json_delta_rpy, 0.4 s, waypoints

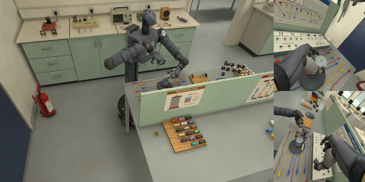R 358 -210 349, -6 9 -99, 84 54 0, 40, tips 15 9 116, 15 85 117, 7 43 74, -10 40 66, -22 39 60. L 388 -51 140, -62 -58 -53, -68 73 0, 29, tips 15 -17 124, 15 -76 126, 6 -45 65, -10 -42 58, -22 -41 53. Base. Camera 1008 -1283 1238, -45 56 -70, 76 65 3

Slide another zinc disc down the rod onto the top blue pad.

{"right": {"position": {"x": 0.1, "y": -0.3, "z": -0.1}, "thumb": {"thumb_x": 0.1, "thumb_y": 0.0, "thumb_z": 0.0}, "index": {"index_x": -0.1, "index_y": 0.8, "index_z": 0.5}, "middle": {"middle_x": 0.0, "middle_y": 0.0, "middle_z": 0.1}, "ring": {"ring_x": 0.0, "ring_y": 0.0, "ring_z": -0.1}, "little": {"little_x": 0.4, "little_y": 0.5, "little_z": -0.3}}, "left": {"position": {"x": 31.4, "y": 9.5, "z": 4.0}, "rotation": {"roll": 0.0, "pitch": 0.0, "yaw": -0.1}, "grip": 0.15, "thumb": {"thumb_x": 0.7, "thumb_y": -6.2, "thumb_z": -0.6}, "index": {"index_x": 0.7, "index_y": 7.3, "index_z": -0.9}, "middle": {"middle_x": 0.0, "middle_y": -0.1, "middle_z": 0.0}, "ring": {"ring_x": -0.5, "ring_y": 0.4, "ring_z": 0.6}, "little": {"little_x": 0.6, "little_y": 0.5, "little_z": 0.2}}, "base": {"forward": -0.1, "left": 0.0, "turn_left": 0.0}}
